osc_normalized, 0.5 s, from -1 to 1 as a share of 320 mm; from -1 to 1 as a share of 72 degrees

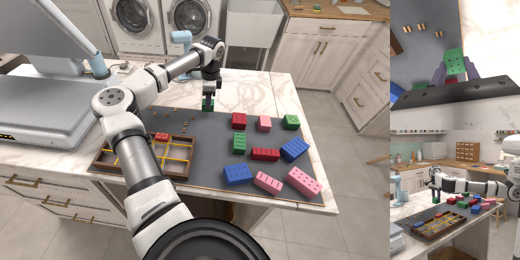R 833 46 963, 1 0 -100, 100 7 1, 42. Base. Head 9 49. Camera 248 12 1451, 65 10 -75, 15 -99 0

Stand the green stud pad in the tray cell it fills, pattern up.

[-0.267, 0.139, 0.058, 0.001, 0.002, -0.018, 0.42, 0.000, 0.000, 0.000, 0.000, 0.000]
